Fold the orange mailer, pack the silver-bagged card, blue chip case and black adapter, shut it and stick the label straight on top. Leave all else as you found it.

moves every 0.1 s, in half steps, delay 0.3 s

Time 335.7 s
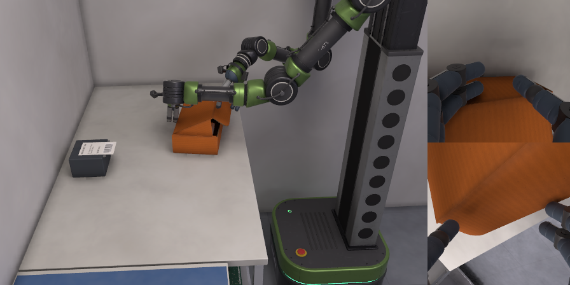C533 R507688602471589463555547569088t500448645i512556646m488551646e600674681 L457703617487588545505455589030t500524645i512477647m488476647e550655573

Ri500489501
Ri500488501
R500498500497498502500i500488501 Lm500500501
R500494507482496516500i500487501
R499492516464492529500
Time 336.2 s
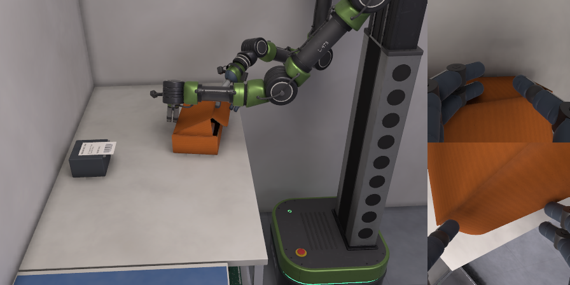C533 R506688602470588462555548568087t500448645i512555646m488551646e601674682 L457703617487588545505455589030t500524645i512477647m488477646e550655573

R493492520463494530500i500488501 Lm500501500
R478498517480498517500i500488500
R465502506501500502500
R458508497517500490500i500492500 Lm500502500
R456510491526500481500i500495500
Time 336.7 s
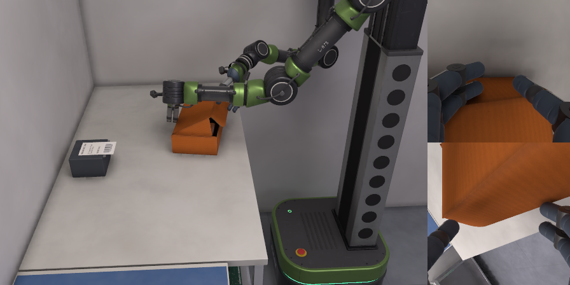C533 R506687604462577449547563562085t500448645i512550647m488551646e608673686 L457703617487588545506455589030t500524645i512477647m488476647e550655573

R457514489532500476500i500496500 Lm500502499
R461514491535500474500i500497500 Lm500502499
R464526495541500472500i500496500
R470536497540500473500t500505502
R488532494530500480500i500495500m500499500 Lm500502500
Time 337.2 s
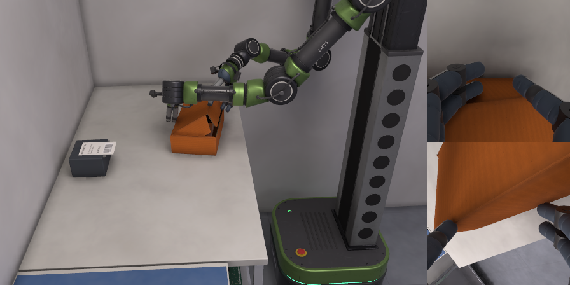C533 R499688603469585457551553567088t500445644i512549647m488551646e599674681 L456702617486588545506455589030t500524645i512477647m488476647e549655573

R502526496t500509501i500496500m500495500 Lm500502500
R509518498
hold
R504504502504498499500t500508500i500493500
Rt500506500i500494500m500500501 Lm500501500
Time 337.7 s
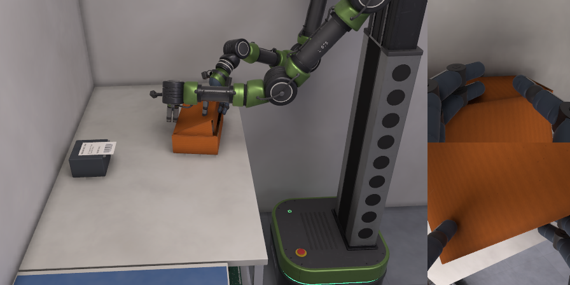C533 R496694603481594473558533575086t500447645i512552647m488548646e588672674 L457703617487588545506455589029t500524645i512477647m488478646e550655573

R501502502t500504500i500495500m500502500 Lm500499500
Rt500503501i500496500
R505502504508498494500t500502501m500502500
R515502506518496487500t500501501i500497501m500502500
R521506505528494481500
R522514503533496478500i500497500
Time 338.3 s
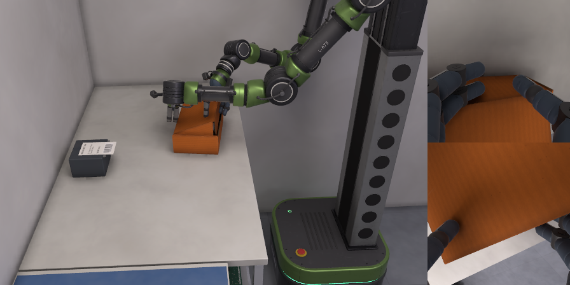C533 R496694603481595475558532575085t500448645i512553646m488548647e588672673 L457703617487588545505455589029t500524645i512477647m488478646e550655573

R522524499535496477500t500504500i500496500
R519532498531498477500t500507500i500496500m500498500
R513534498526500481500t500501500i500501500m500502500
R509534498518500487500
R506524498511500492500
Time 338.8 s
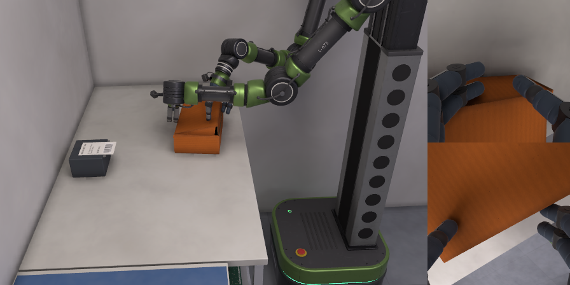C533 R499697604492599489559513580086t500447645i512550647m488549647e582671669 L457703617487588545505455589030t500524645i512477647m488477646e550655573

R504516499 Lm500499500
R503498500500500500500
hold
hold
R500498500
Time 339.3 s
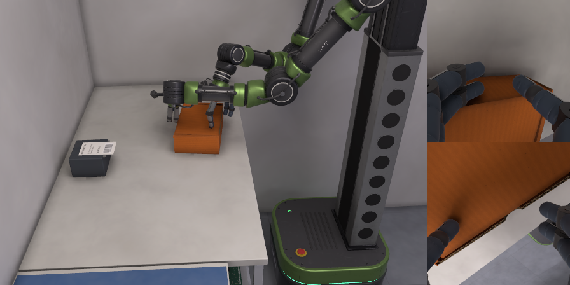C533 R501701603501600501559499581085t500448645i512551647m488551647e579669665 L457703617487588545505455589030t500524645i512477647m488477646e550655573

Lm500500501
hold
R501502502502500499500
R501508502503498498500t500499501
R504510502
R504510502503500498500 Lm500500499
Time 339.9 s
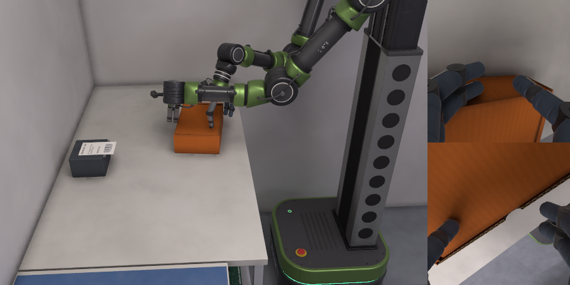C533 R501701603500600501559499581085t500448645i512551647m488551647e579670666 L457703617487588545505455589030t500524645i512477647m488477647e550655573

Lm500501499
Rt500499500
hold
hold
R501502502 L500492500
R501466502 L493454500
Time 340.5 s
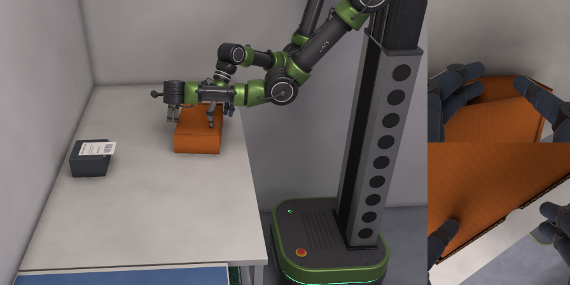C533 R501701603500600501559499581086t500448646i512551647m488551647e579669666 L457703617487588545505455589030t500524645i512477647m488477647e550655573

R497428510503496498500t500503500i500496500m500496500 L485420496498500504500i500501500
R467418547498482497500t500511500i500488500m500488500 L470428473482506526500t500497499i500503499m500503499
R436434592490464497500t500511500i500488500 L458462447467514549500t500493498i500506498m500505498
R412458630482450503500t500511500i500488500m500488500 L450496425451520569500t500500501i500501500m500501500
R398468648476444511500t500512500i500488500m500488500 L444512415443524575500t500502501i500498501m500499501
R396472655468444521500t500512500i500488500m500488500 L445518409437526576500i500497501
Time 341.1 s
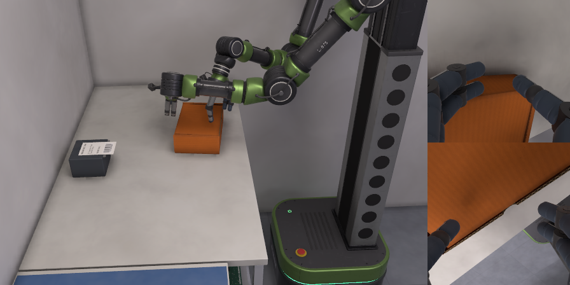C533 R500694605501600501557498582079t500451646i512547647m488547647e576669664 L455694616484589543507457590029t500523645i512478647m488478646e549655573

R401472648464448529500t500512500i500488500m500488500 L445518406430530574500
R429478610471462524500t500513500i500488500m500487500 L448518404425534570500
Rt500513500i500488500m500487500 L450516403421536568500
R485492524493492508500i500492500m500492500 L452514401416540562500
Rt500508497i500494498m500494498 L455514399413542557500
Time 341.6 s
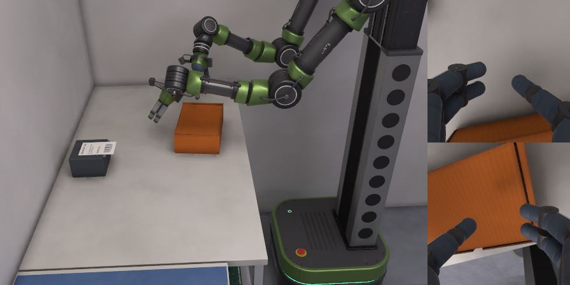C533 R480687632496599485525516596042t500469646i512528647m488529647e566666674 L443696599446583516532502595027t500523645i512478647m488478647e554658572

Rt500504500i500497500m500496500 L457512398407546552500
Rt500506498i500495499m500495499 L458512397402550545500
R503500500t500514494i500489496m500489496 L459510398399552538500
Rt500501500i500499500m500498500 L462506406400552529500
Rt500506498i500495498m500494498 L474504432424538519500
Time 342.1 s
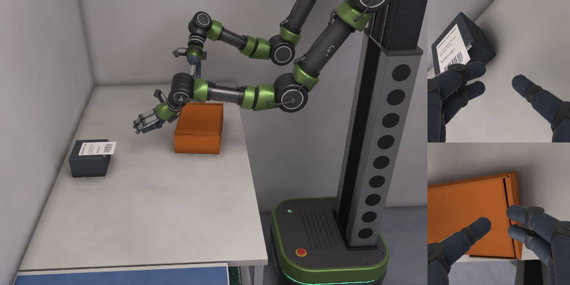C533 R475685640491597477515524596015t500484644i512516646m488516646e564666678 L432698579417555496540566564028t500523645i512478647m488478647e558660571

Rt500493504i500504503m500505503 L486502461456522511500
Ri500503502m500504502 L496500485
hold
hold
Rm500501500
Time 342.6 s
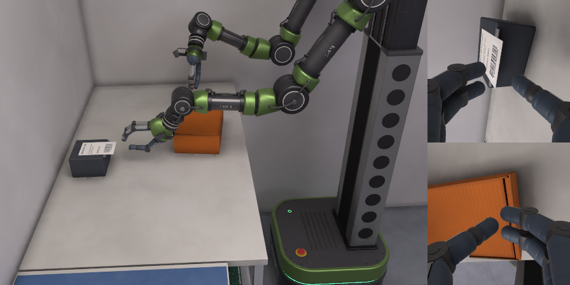C533 R475685640491597477515524596002t500491643i512510645m488509645e564666678 L425700563406535497535594504028t500523645i512478647m488478647e558660569

L497500500t500496500i500504500m500504500
L472510499t500497499i500502499m500502499
L443520497t500497500i500503500m500503500
L430524497t500496500i500505500m500505500
L435520496i500504501m500504501
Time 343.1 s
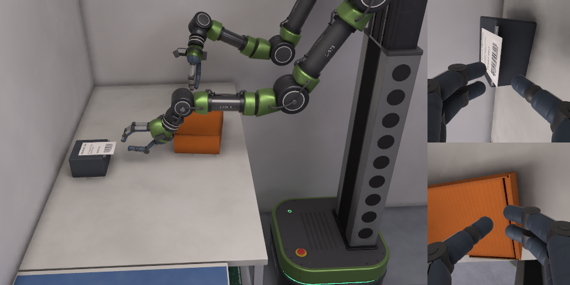C533 R475685640491597477515524596011t500485646i512514647m488514647e564666678 L424700562406534497534594501025t500521645i512479647m488480647e558660569

L457510499t500499500i500501500m500501500
L480502500t500495499i500504499m500504499
Lt500498499i500502499m500502499
Lt500495499i500505499m500505499
Lt500497501i500504501m500504501
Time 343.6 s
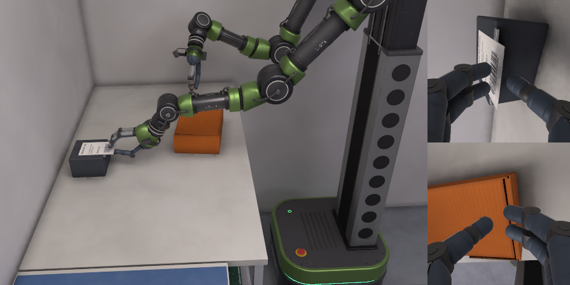C533 R475686640491597477515524596011t500485646i512514647m488514647e564666678 L412704561406534497534594502017t500517645i512484647m488484647e545651568

hold
Lt500497501i500504501m500504501
Lt500496500i500505500m500506500
L503498500t500495500i500506500m500506500
Lt500495500i500505499
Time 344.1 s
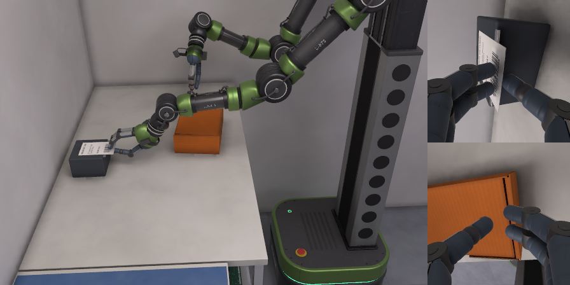C533 R475685640491597477515524596011t500485646i512514647m488514647e564666678 L412704561406534497534594502006t500512645i512489647m488489647e543650568

Lt500497498i500503498m500503498
Lt500494496i500505497m500506496
Lt500490494i500508496m500509495
hold
Lt500491496
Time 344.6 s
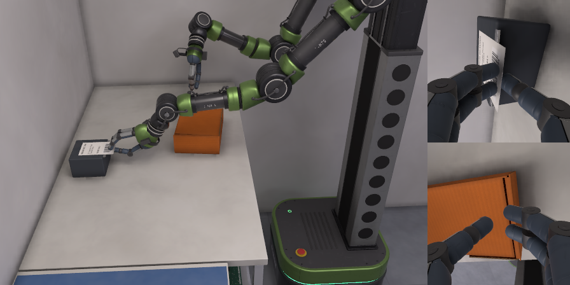C533 R475685640491597477515524596011t500485646i512514647m488514647e564666678 L412704561406534497534594502000t500509646i512492647m488492647e543650568

hold
L504496499499500498500
L502484499499500496500
L497466500500500490500
L484442499501500474500
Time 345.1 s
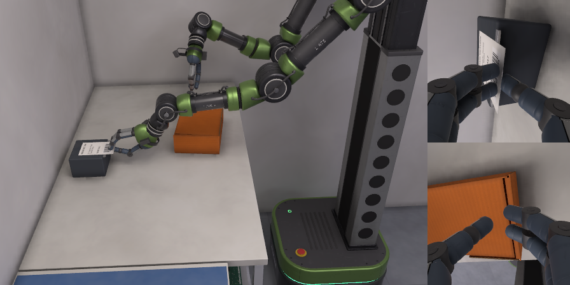C533 R475685640491597477515524596011t500485646i512514647m488514647e564666678 L412704561406534497534594502000t500508644i512493646m488493646e543650568

L474424499502500459500i500508497
L464406499503500453500
L463400500502500456500
L472394499500500473500
L490396503500500490500
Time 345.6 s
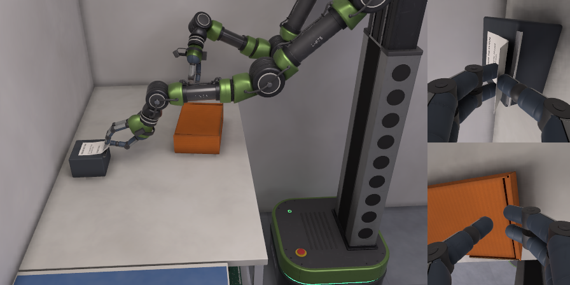C533 R475685640491597477515524596011t500485646i512514647m488514647e564666678 L409696561412547497547588502000t500506644i512494646m488494646e538645568

L522420519500498500500
L550446537501498504500
L576470556501498504500
L593484565499498506500
L609490573499498506500
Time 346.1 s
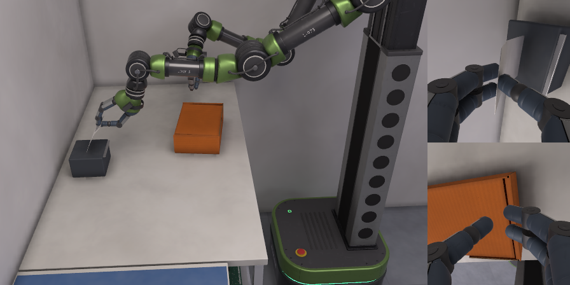C533 R475685640491597477515524596011t500485646i512514647m488514647e564666678 L406678562419559497559581502000t500507644i512494646m488494646e527631567

L621494579499498506500
L632496581500500507500
L638500582
L641502582502502506500
L641502580501504504500
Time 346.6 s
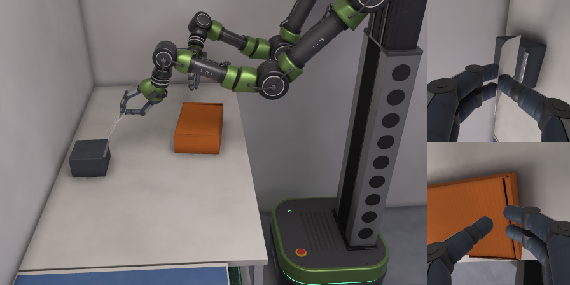C533 R475685640491597477515524596011t500485646i512514647m488514647e564666678 L425675576418556496556583503000t500507644i512494646m488494646e543650573

L643504578499506506500
L642506577499506506500
L643508576499508506500
L643510576499512506500
L644514573499514506500
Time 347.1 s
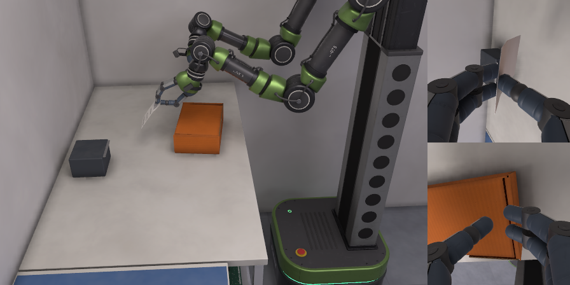C533 R475685640491597477515524596011t500485646i512514647m488514647e564666678 L453676592415553498553585502000t500507644i512494646m488494646e566665578

L636518569501516504500t500494498i500508496
L600514548500512503500
L557508527
hold
hold
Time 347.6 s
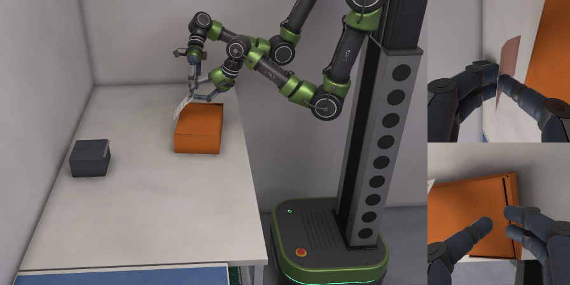C533 R475685640491597477515524596011t500485646i512514647m488514647e564666678 L480678606414550504550586497000t500507644i512494646m488494646e590672577

hold
hold
L507522500
R502498493 L512544499502502499500
R495506466 L520556497502502496500
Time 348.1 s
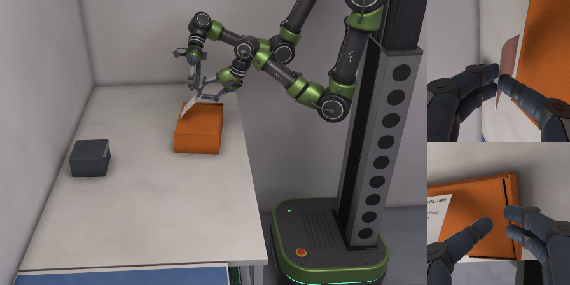C533 R475685640491597477515524596011t500485646i512514647m488514647e563666678 L485679609414550506550587496000t500507644i512494646m488494646e596673576

R486512434 L528554497501500492500
R480520410 L532550496499500486500
R481524397 L533548498498500481500
R489530394 L529544499497500475500
R497536395 L523540498497500472500
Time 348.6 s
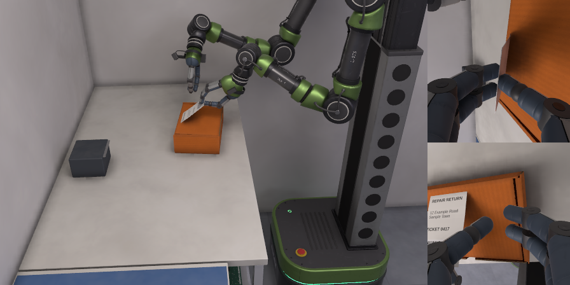C533 R474687634491597477515524596011t500485646i512514647m488514647e563665676 L488687609415552507552585496000t500507644i512494646m488494646e600673574

R508544400 L517534500499500471500
R515548406 L512528499498500474500
R516546434 L508520501498500481500
R511538462
R506530485
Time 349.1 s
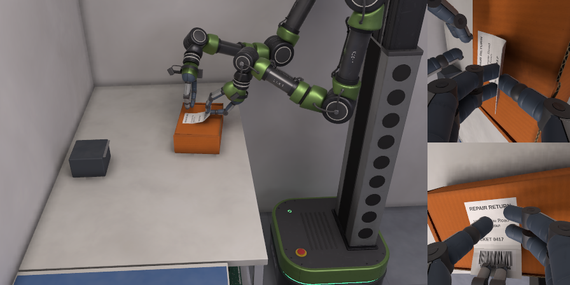C533 R472694613491597477515524596011t500485646i512514647m488514647e560663669 L492696608425566506566575495000t500507644i512494646m488494646e599673574

R504524495 L503500500500500497500
R503520500 L503498500
R503522500 Lt500495498i500506497m500505498
Rm500503502 Lt500498499i500502499m500502499
Lt500501500i500499500m500499500
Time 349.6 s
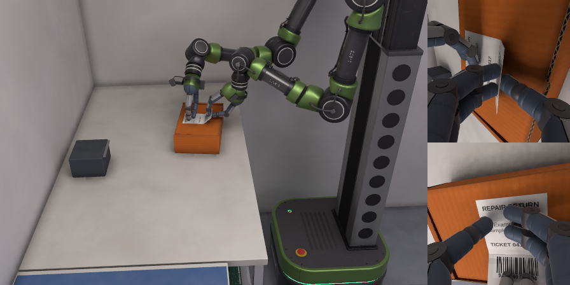C533 R473700607491597477515524596010t500485646i512513646m488512645e561663667 L493698608429571505570571495000t500507645i512494646m488494646e596673575

Ri500504502m500505503 Lt500502500i500498500m500498500
Rm500506504 Lt500503500i500496500m500496500
Rm500507504 Lt500504500i500495500m500495500
Ri500505503m500508505 Lt500507500i500493500m500493500
Ri500506503 Lt500507500
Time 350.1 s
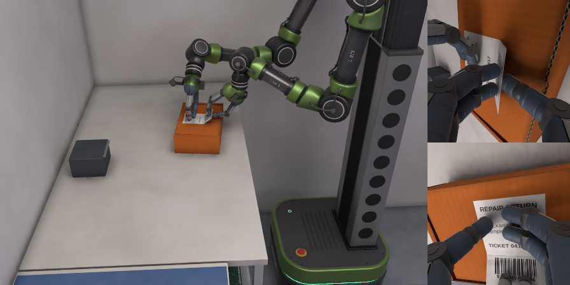C533 R473700607491597477515524596008t500485646i512511645m488510644e561663667 L493698608430571505571571495000t500510645i512493646m488493646e596673575

Rm500509505 Lt500506500
Ri500506503m500510505
Ri500507503
Rm500511506
hold
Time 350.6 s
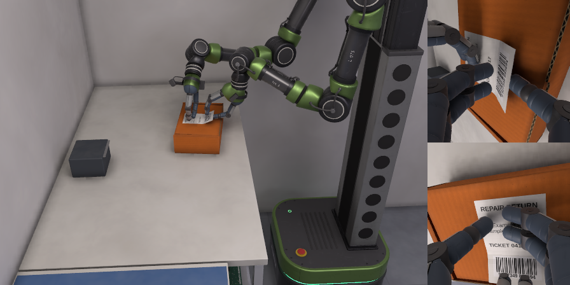C533 R473700607491597477515524596009t500485646i512512646m488511645e561663667 L493698608430571505571571495016t500518646i512486646m488485646e596673575

Ri500508504m500512506 L506498498t500499499
Rm500512506 L512498499
Rm500513506 L518496497
Ri500508503 L520496497t500498500
Rm500513505 L525494497
Rm500514505 L528494497
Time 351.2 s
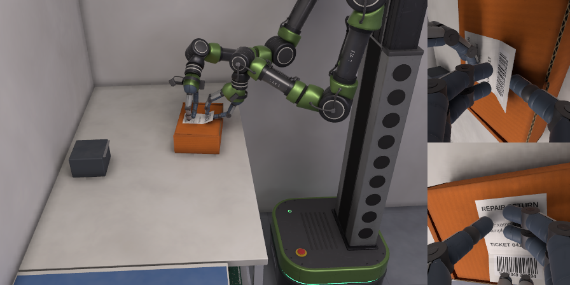C533 R473700607491597477515524596010t500485646i512513647m488512646e560663666 L493698608429571506570571495016t500519645i512485646m488485646e596673575

L535494497
Ri500508502m500515505 L530496497t500499500
Ri500508502 L530498497
Ri500508502m500515505 L529498496
L522498496
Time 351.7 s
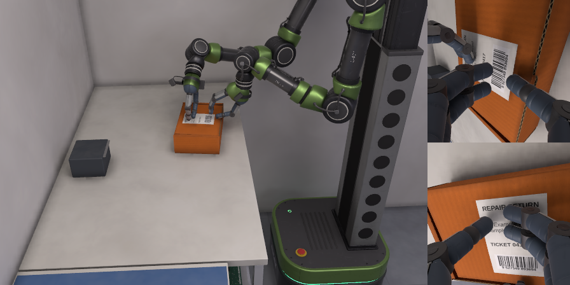C533 R473700607491597477515524596010t500485646i512513647m488512646e560663666 L498697608429571506570571495014t500517645i512485646m488485646e600673574

Rm500516505
Ri500508502
hold
Rm500516505
Rm500517506
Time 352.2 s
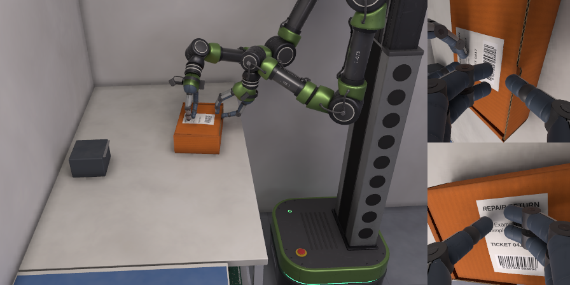C533 R473700607491597477515524596011t500485646i512514647m488513646e560663666 L503697607430571506571571495014t500516645i512485646m488485646e604674572

hold
L500500500
L498500501
hold
Rm500518506
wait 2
R504506502 L517490470
R508490501m500519506 L530476436501500502500t500505500i500495500m500495500
R527484500i500506502 L525456392504500509500t500513500i500487500m500487500
R547486500 L508440362508500517500t500517500i500482500m500483500
R554500499i500496499m500513503 L493428346506498525500
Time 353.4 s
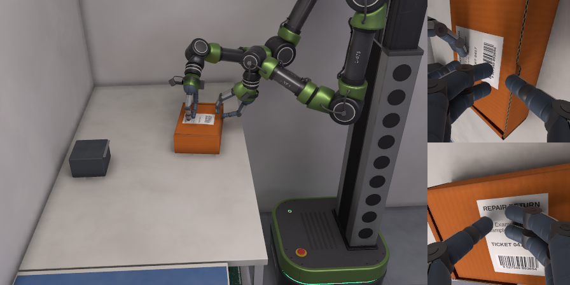C533 R473699606491597477515524596012t500485646i512516647m488514647e560663666 L504697606430571506571571495014t500516645i512485646m488485646e604674572

R546514501i500494498m500506501 L487424338504498529500
R528524501i500494498m500501500 L483422336498498534500t500503500i500497500
R516530501m500498499 L484428340495498534500
Rm500497499 L487446382493498525500
Rm500497500 L493470430
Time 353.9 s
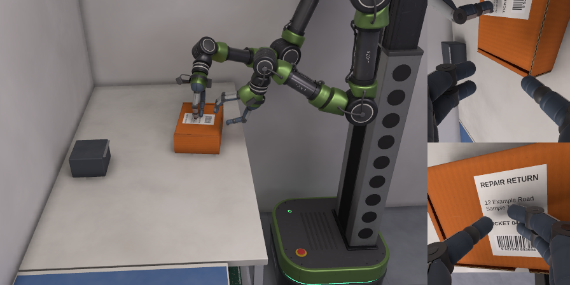C533 R480698606491597477515524596019t500485646i512517647m488526651e566666667 L504684578421561509561579498049t500533646i512467646m488468646e614673571

R505506496m500497501
R508490497m500498501
R529482496
R554482495m500499501
R560494498m500497499
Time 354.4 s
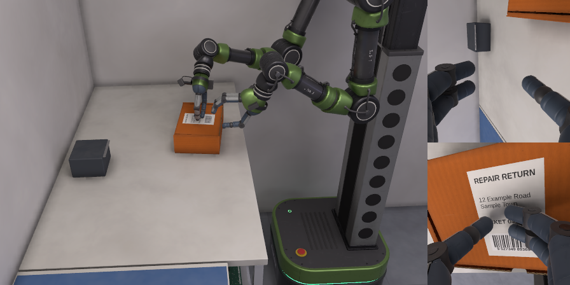C533 R481700606491597478515524596013t500485646i512514647m488517647e567666668 L501676560414550507550586496050t500534646i512467646m488467646e615673573

R552512499
R531522502
R514526499m500499499
R506518501
R503508500
